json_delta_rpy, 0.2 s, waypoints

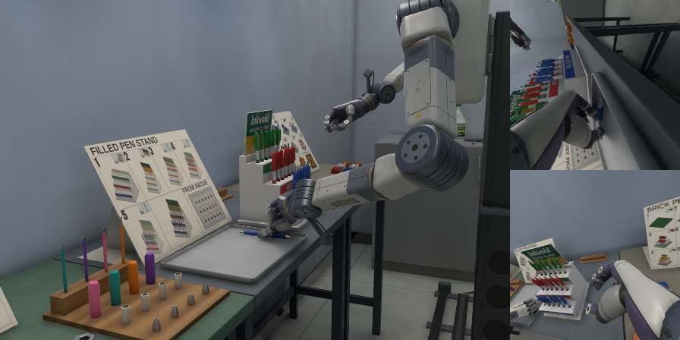R 390 -250 1072, 5 82 -57, 99 -11 -8, 30, tips 15 24 124, 24 69 126, 7 69 125, -10 40 66, -22 39 60. L 444 215 837, 82 2 -58, -3 100 0, 6, tips 15 -31 124, 16 -62 126, 6 -43 74, -10 -40 66, -21 -39 60. Base. Camera -65 1373 1221, 41 -89 -17, -91 -42 -1

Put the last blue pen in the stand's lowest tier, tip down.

{"right": {"position": {"x": -0.1, "y": 0.0, "z": 0.0}, "thumb": {"thumb_x": -0.1, "thumb_y": -0.8, "thumb_z": 0.9}, "middle": {"middle_x": 0.0, "middle_y": 0.1, "middle_z": 0.0}, "ring": {"ring_x": 0.0, "ring_y": 0.1, "ring_z": -0.3}, "little": {"little_x": 0.2, "little_y": -0.1, "little_z": 0.0}}, "left": {"position": {"x": -0.3, "y": 0.6, "z": -1.9}, "rotation": {"roll": 0.0, "pitch": 0.1, "yaw": 0.0}, "thumb": {"thumb_x": 0.6, "thumb_y": -0.3, "thumb_z": 0.0}, "index": {"index_x": -1.1, "index_y": 0.2, "index_z": -1.0}, "middle": {"middle_x": -0.3, "middle_y": -0.1, "middle_z": -0.1}, "ring": {"ring_x": -0.1, "ring_y": -0.1, "ring_z": -0.6}, "little": {"little_x": 0.4, "little_y": 0.1, "little_z": 0.0}}, "base": {"forward": 0.0, "left": -0.1, "turn_left": 0.0}}
